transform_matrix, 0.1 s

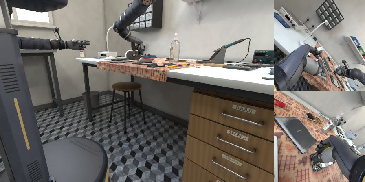R 583 -163 817, 12 -12 -99, 67 -72 16, 2, tips 16 38 123, 24 57 125, 6 54 124, -10 41 58, -22 40 52. L 470 230 905, 29 -96 0, -96 -29 0, 35, tips 15 -22 124, 24 -72 125, 6 -72 125, -10 -40 66, -22 -39 59. Base. Camera -283 -670 856, 82 49 -29, 52 -86 0
right matrix: 0.729 0.675 0.116 0.583 0.684 -0.720 -0.117 -0.163 0.005 0.164 -0.986 0.817; gripper: 0.002; thumb: 0.016 0.038 0.123; index: 0.024 0.057 0.125; middle: 0.006 0.054 0.124; ring: -0.010 0.041 0.058; little: -0.022 0.040 0.052
left matrix: -0.004 -0.956 0.292 0.470 0.000 -0.292 -0.956 0.230 1.000 -0.004 0.002 0.905; gripper: 0.035; thumb: 0.015 -0.022 0.124; index: 0.024 -0.072 0.125; middle: 0.006 -0.072 0.125; ring: -0.010 -0.040 0.066; little: -0.022 -0.039 0.059
base: 0.000 0.000 0.000

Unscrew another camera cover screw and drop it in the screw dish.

right matrix: 0.608 0.784 0.124 0.582 0.794 -0.601 -0.097 -0.166 -0.002 0.157 -0.988 0.808; gripper: 0.000; thumb: 0.017 0.054 0.117; index: 0.022 0.047 0.122; middle: 0.006 0.048 0.122; ring: -0.010 0.041 0.057; little: -0.021 0.040 0.052
left matrix: -0.002 -0.956 0.292 0.471 -0.001 -0.292 -0.956 0.229 1.000 -0.002 0.000 0.904; thumb: 0.016 -0.022 0.124; index: 0.024 -0.071 0.125; little: -0.021 -0.039 0.059
